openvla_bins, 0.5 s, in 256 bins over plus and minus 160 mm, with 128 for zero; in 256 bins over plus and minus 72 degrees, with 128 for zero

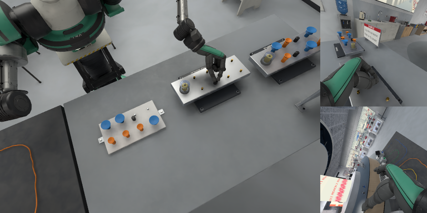R -642 11 240, 24 82 -53, -88 40 23, 96, tips 15 -12 123, 21 106 124, 4 106 125, -13 107 122, -28 104 102. L 222 -114 675, 16 93 34, -99 16 4, 0, tips 17 -40 125, 17 -54 126, 6 -43 74, -10 -40 66, -21 -39 60. Base. Camera 665, -8 -44 -90

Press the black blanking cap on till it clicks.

124 127 131 128 128 128 255 128 128 128 128 128 128 128 128 128 128 128 128 128 128 128 130 135 142 128 128 128 0 129 119 124 130 139 124 128 128 124 128 128 124 129 128 125 128 128 128
